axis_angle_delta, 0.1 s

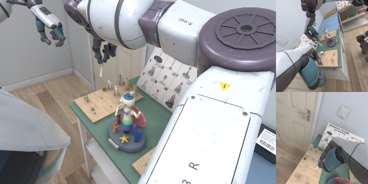R 593 405 271, -9 19 -98, 100 -1 -9, 0, tips 22 45 153, 24 69 155, 9 55 79. L 481 644 273, 1 0 -100, -49 87 -1, 14, tips 24 -34 133, 26 -83 135, 9 -54 92. Camera 239 -167 609, 57 56 -60, 74 -67 8

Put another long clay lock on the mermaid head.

right position: 0.1 -0.6 0.3; thumb: 0.1 1.0 -0.3; index: 0.2 -1.0 -0.3; middle: 0.0 -0.1 0.0
left position: 0.0 0.0 0.0; gripper: 1.4; thumb: 0.0 0.0 0.0; index: 0.0 0.1 0.0; middle: 0.0 0.0 0.0
